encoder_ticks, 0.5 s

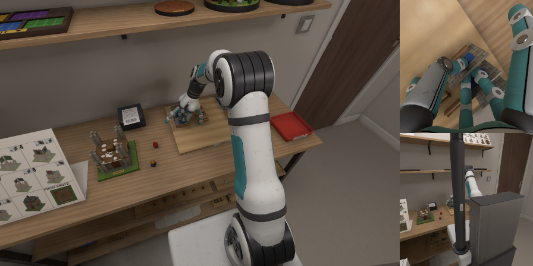R joints 4 35 91 26 54 -19, 664 45 70, 7 35 -93, 100 -3 7, 4, tips 0 -10 147, 89 -29 145, 6 7 149, -7 8 147, -89 -29 145. Torso joints 624. Base. Head -18 49. Camera 16 163 717, 62 -20 -76, -30 -95 0
2097,2443,3081,2341,2666,1837,4,0,-10,147,89,-29,145,6,7,149,-7,8,147,-89,-29,145,624,0,0,2048,1847,2610

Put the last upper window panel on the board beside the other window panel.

2097,2439,3081,2340,2669,1840,20,0,-19,146,103,-34,137,11,15,147,-11,15,146,-103,-33,137,624,0,0,2048,1848,2609
